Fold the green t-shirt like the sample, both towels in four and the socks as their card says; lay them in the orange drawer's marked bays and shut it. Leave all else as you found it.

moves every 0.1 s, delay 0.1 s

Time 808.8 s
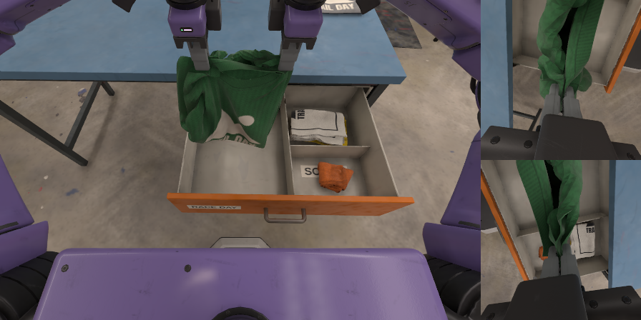C563 R524573343500599515502485599007e595549302 L482574344500599515498515401008e409540300 E500563

R500476499e500476500 L500476499e499476499
R500470499e500471499 L500470499e500472499
R500468499e499469499 L500468500e500470499
R500469500e499470499 L500468500e500471499
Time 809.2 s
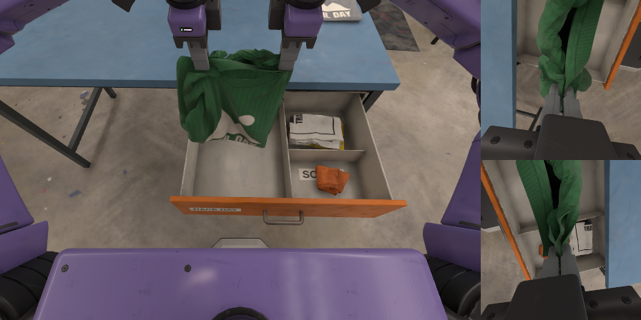C562 R524573343500599515502485599007e595549302 L482573344500599515498515401008e409541300 E500563

R500471500e500472500 L500471500e500472499
R500473500e500473500 L500473500e499473499
R500473499e500474500 L500473500e499473500
R500473499e500473500 L500473500e499473500
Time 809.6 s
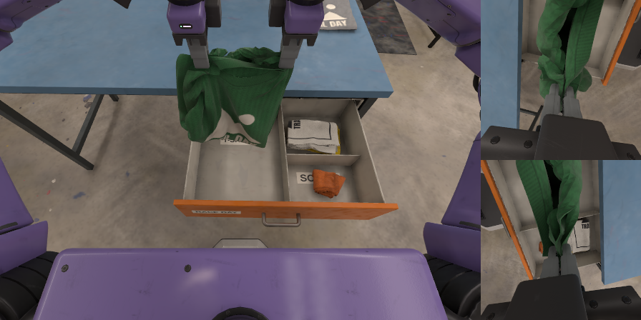C562 R524572343500599515502485599007e595548302 L482572344500599515498515401008e409540300 E500563

R501471499e500472500 L500471499e499472499
R501472500e500472499 L500471499e499473499
R500474500e500474500 L500474500e499475500
R500475500e500474500 L500474500e499475500
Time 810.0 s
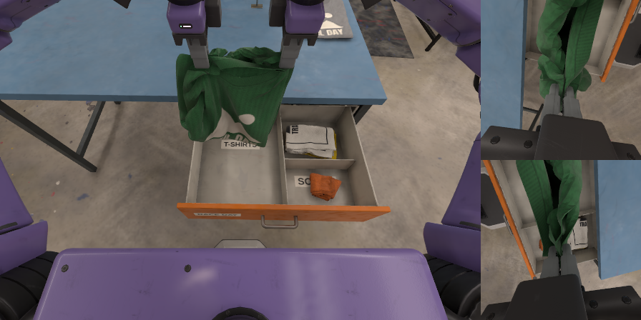C562 R524572343500599515502485599007e595548302 L482572344500599515498515401008e409540300 E500563

R500474500e500474500 L500474500e499474500
R500474500e500474500 L500473500e499473499
R500474499e500474500 L500474500e499474499
R500475499e500475500 L500474500e499475500
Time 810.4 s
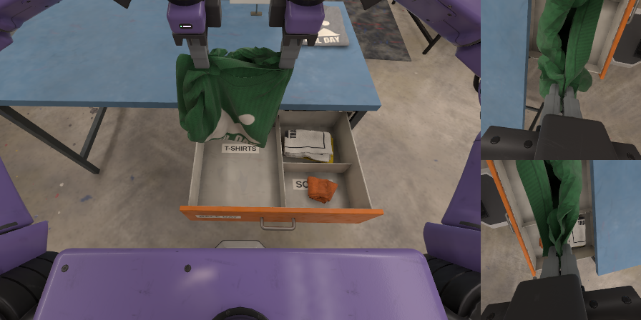C562 R524572343500599515502485599007e595548302 L482572344500599515498515401008e409540300 E500563

R500476500e500476500 L500476500e499476500
R500480500e501479501 L500480500e498478501
R500486500e501485501 L500487500e498484501
L500493499
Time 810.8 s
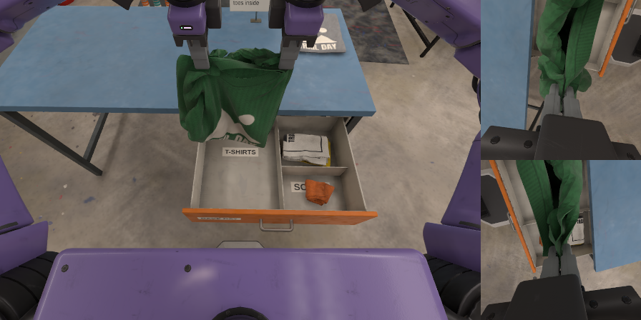C562 R524573343500599515502485599007e595549302 L482573344500599515498515401008e409540300 E500563

hold
hold
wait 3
B500500502
B500500508
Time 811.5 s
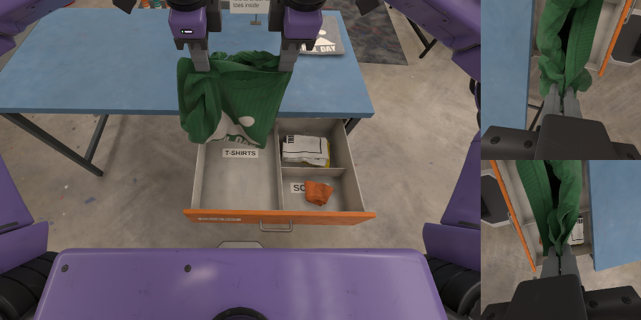C562 R524574343500599515502485599007e595548302 L482574344500599515498515401008e409540300 E500563

B500500517
B500500526
L497499500 B500500535
R498499500 B500500543
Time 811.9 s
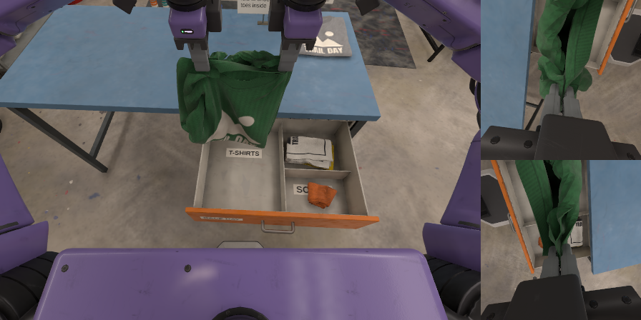C562 R524574343500599515502485599007e595548302 L482574344500599515498515401008e408540300 E500563

B500500550
B500500556
R499500499 B500500563
B500500569
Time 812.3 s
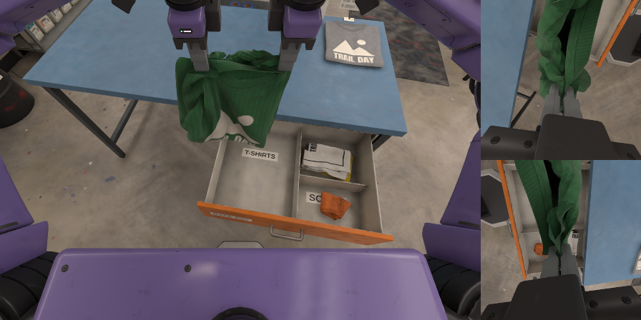C562 R524574343500599515502485599007e595548302 L482574344500599515498515401008e409540300 E500563

B500500574
L498500499 B500500578
R499499500500499500500 B500500581
B500500584
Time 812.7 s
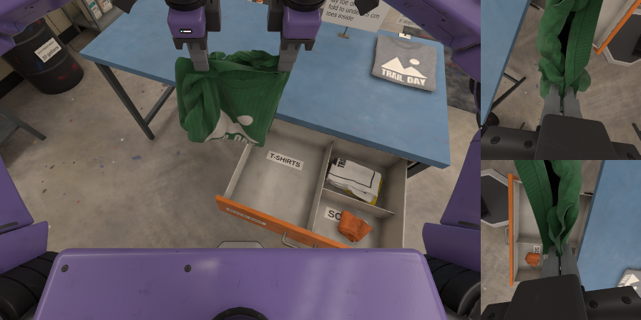C562 R524574343500599515502485599007e595548302 L482574344500599515498515401008e409540300 E500563

B500500586
B500500587
B500500587
B500500587
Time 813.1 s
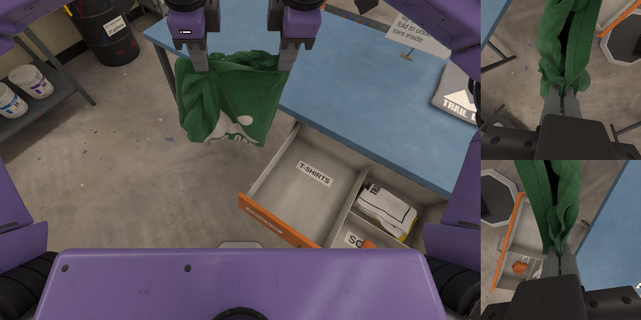C562 R524574343500599515502485599007e595548302 L482574344500599515498515401008e408540300 E500563

L500499499500499500500 B500500585
B500500582
B500500579
B500500575
